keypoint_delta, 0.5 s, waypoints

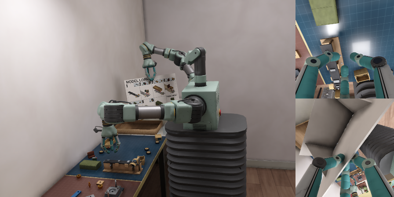R 1 312 1957, 10 97 -24, 38 -26 -89, 0, tips 0 -8 146, 5 5 146, -5 5 146. L -249 607 1384, 4 100 -1, -10 2 100, 27, tips 0 22 146, 18 -10 147, -18 -11 146. Base. Camera 704, -2 23 97, 100 8 0

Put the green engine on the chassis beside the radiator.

R500498499490507524511493477t500523484i473483475m526482475 L423520548462500476525500526t500500500i499500500m500500500 B500500500
